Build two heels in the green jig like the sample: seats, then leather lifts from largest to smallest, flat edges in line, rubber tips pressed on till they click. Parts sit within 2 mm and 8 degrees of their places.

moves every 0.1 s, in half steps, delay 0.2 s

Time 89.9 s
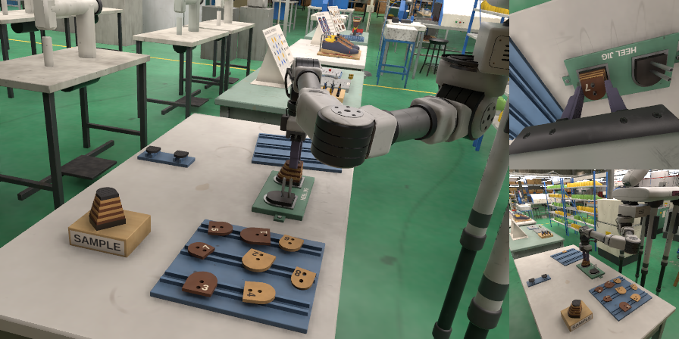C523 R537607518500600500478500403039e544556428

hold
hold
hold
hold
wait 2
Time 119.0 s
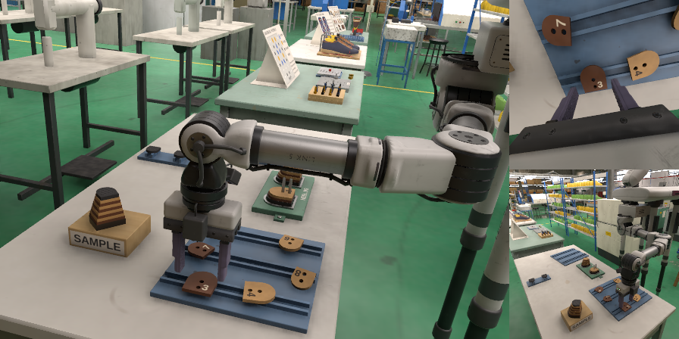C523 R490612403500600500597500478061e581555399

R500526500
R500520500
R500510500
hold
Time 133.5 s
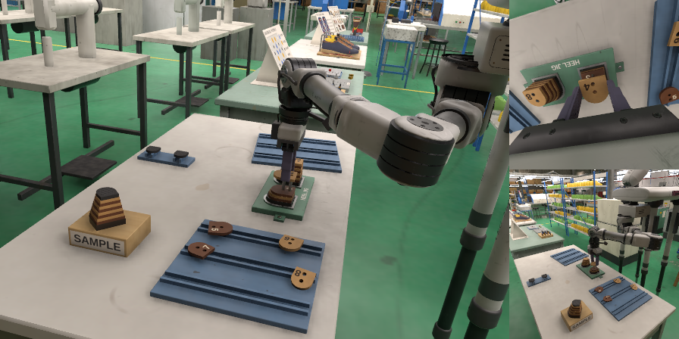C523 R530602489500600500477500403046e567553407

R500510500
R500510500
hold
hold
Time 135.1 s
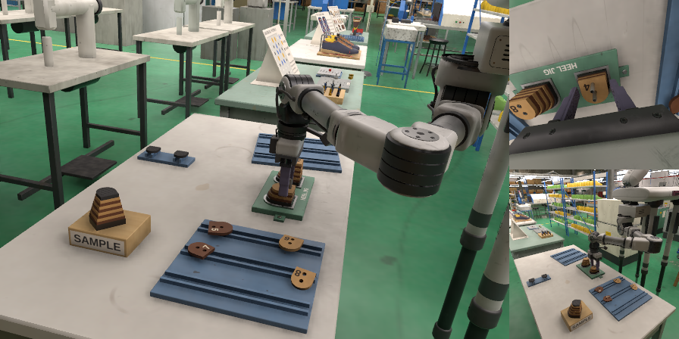C523 R530611489500600500477500403056e567557406

R500488500
R499476498
R495456494500496500500
R485446483500492500500
R464458460500488500500
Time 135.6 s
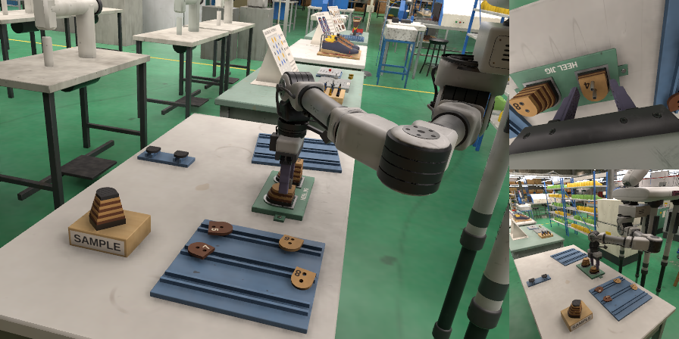C523 R530608488500600500477500403056e567554406

R443480437500486500500
R432496425500484500500
R429504422500486500500
R430510424500486500500
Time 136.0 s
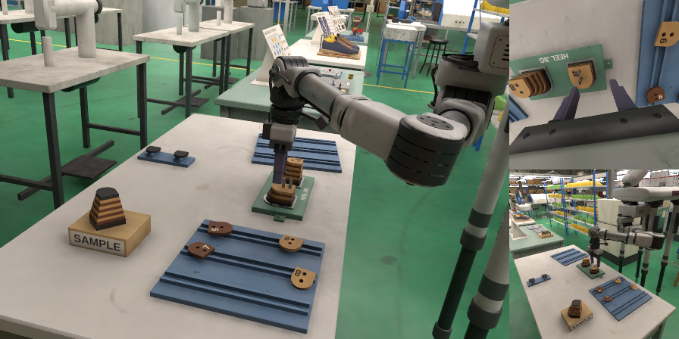C523 R521601479500600500486500401056e572552404

R430514424501486502500
R431518423501486502500e504516495
R432522425498488501500
R439526434498488501500
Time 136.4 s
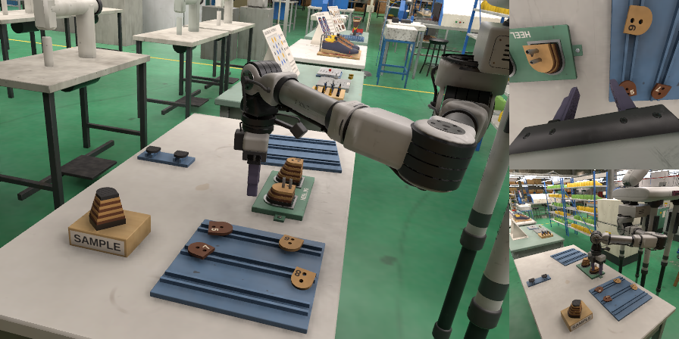C523 R508602465500600500495500400056e573553403

R450528447498490501500
R469528466
R485526483
R494516496501498502500
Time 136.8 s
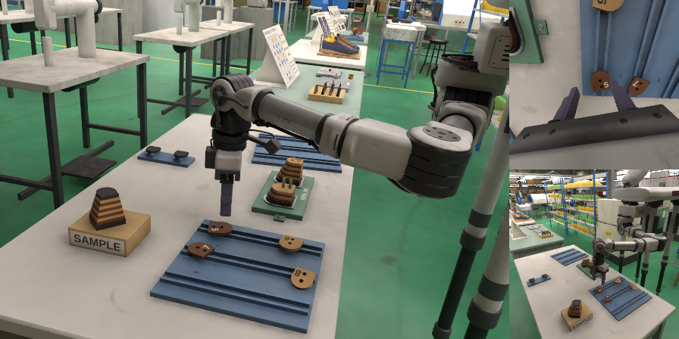C523 R496607451501600500503500400056e573555403

hold
hold
hold
R500506500
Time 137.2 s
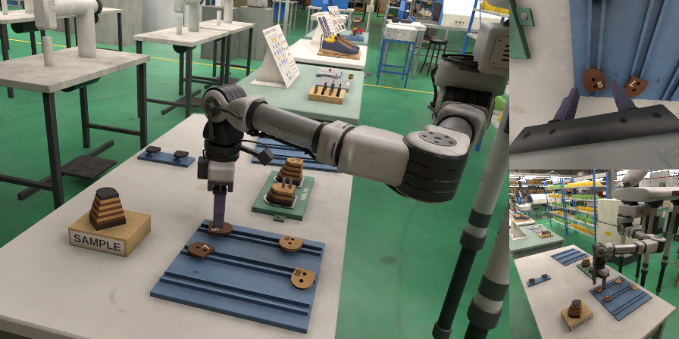C523 R494611449500600500505500400056e572557403

R500514500
R500524500
R500528500
R500526500
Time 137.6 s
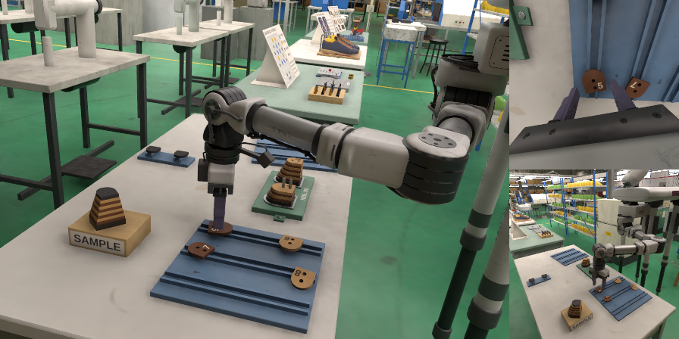C523 R494613449500600500505500400056e572558403

R500520500
hold
hold
hold
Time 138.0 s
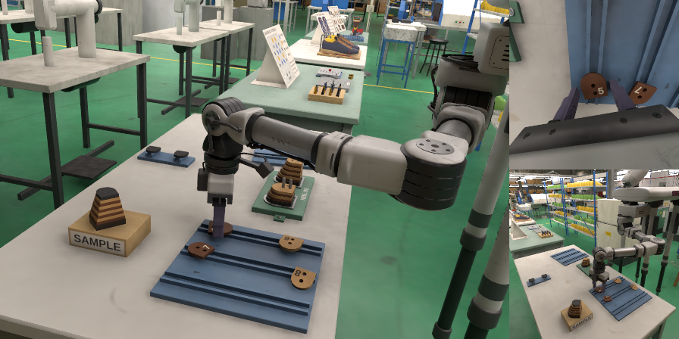C523 R494618449500600500505500400056e572560403

R500500500500500500479
hold
hold
hold
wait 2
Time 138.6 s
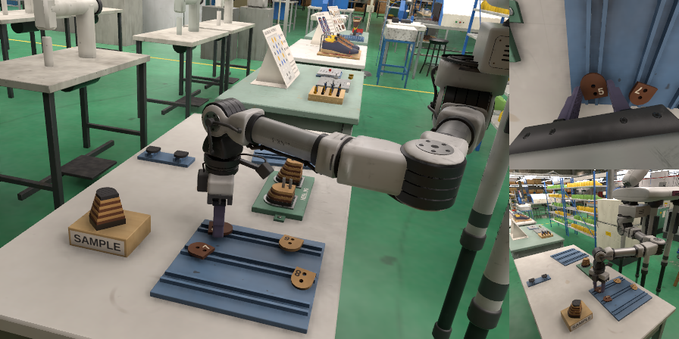C523 R494618449500600500505500400044e572560403

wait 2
R500488500
R500476500500496500500
R500462500500478500500
R504456503500454500500
R511458512499436498500e498488501
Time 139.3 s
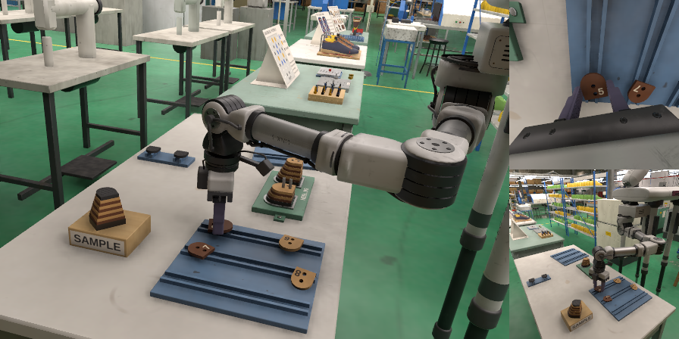C523 R494614449500600500507500400044e572558403

R521466523499426498500e500492500
R528476533500422500500
R534482536500420500500
R539486541502418499500
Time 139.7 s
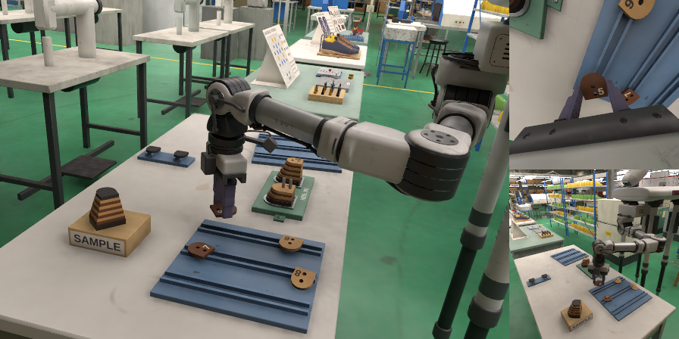C523 R497606453500600500551500414044e573556403

R540486543501418497500
R540486543499420498500
R538486543499420498500
R537488542500420500500
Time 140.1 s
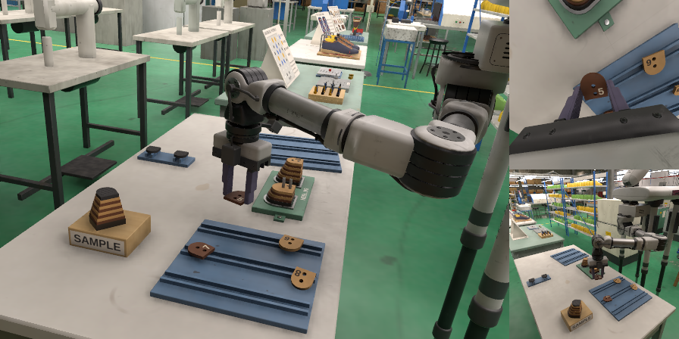C523 R504604460500600500586500449044e574554402

R537490542502420499500
R540490543502420499500
R540490543500420500500
R538490543500420500500
